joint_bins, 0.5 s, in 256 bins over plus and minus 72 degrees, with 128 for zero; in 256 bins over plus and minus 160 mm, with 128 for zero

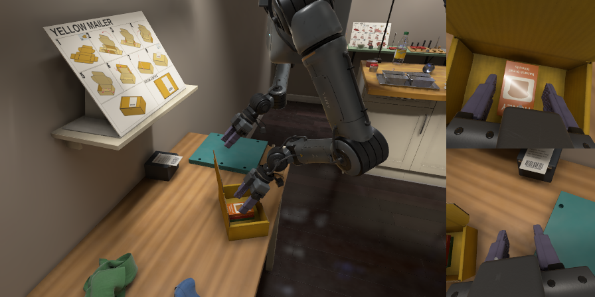R joints -16 42 -73 120 51 -37 11, 225 -115 991, 63 21 -75, 33 -94 2, 40. L joints -30 21 -61 97 63 -30 24, 154 139 887, 56 15 -82, 25 -97 0, 72. Torso joints 764. Base. Camera 147 919 1569, 8 -86 -51, -100 -9 0

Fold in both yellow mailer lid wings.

128 128 128 128 128 128 128 109 115 159 117 160 133 145 123 196 128 128 128 128
